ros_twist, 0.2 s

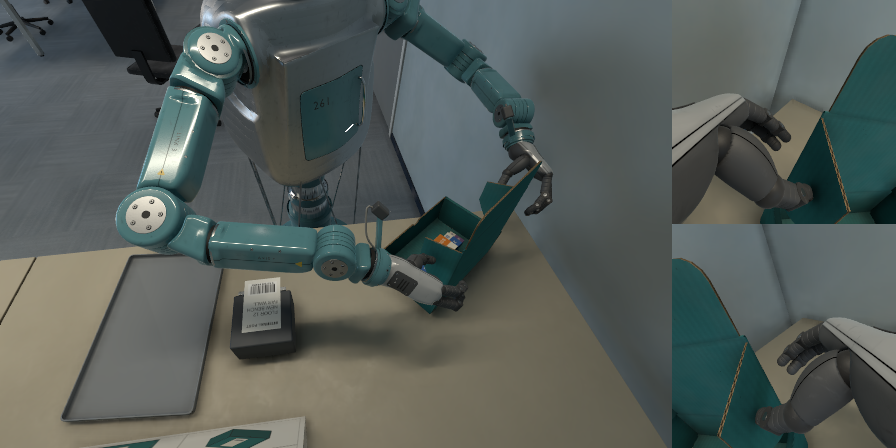R 578 -140 957, 13 84 -53, 99 -16 0, 54, tips 14 13 124, 21 82 125, 4 82 125. L 582 126 957, 11 -84 -53, -99 -13 0, 54, tips 14 -12 124, 21 -82 126, 4 -82 125. Base. Camera 645 -483 1464, -45 43 -78, 69 72 0

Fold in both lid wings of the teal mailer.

right_twist: {linear: {x: 0.001, y: 0.067, z: 0.000}, angular: {x: 0.00, y: 0.00, z: 0.00}}
right_gripper: {position: 0.052}
right_thumb: {thumb_x: 0.005, thumb_y: 0.014, thumb_z: -0.001}
right_index: {index_x: 0.000, index_y: -0.014, index_z: 0.000}
right_middle: {middle_x: 0.000, middle_y: -0.016, middle_z: 0.000}
left_twist: {linear: {x: 0.001, y: -0.066, z: 0.000}, angular: {x: 0.00, y: 0.00, z: 0.00}}
left_gripper: {position: 0.052}
left_thumb: {thumb_x: -0.001, thumb_y: -0.015, thumb_z: 0.000}
left_index: {index_x: 0.000, index_y: 0.016, index_z: 0.000}
left_middle: {middle_x: 0.000, middle_y: 0.016, middle_z: 0.000}
cmd_vel: {linear: {x: 0.000, y: 0.000}, angular: {z: 0.00}}
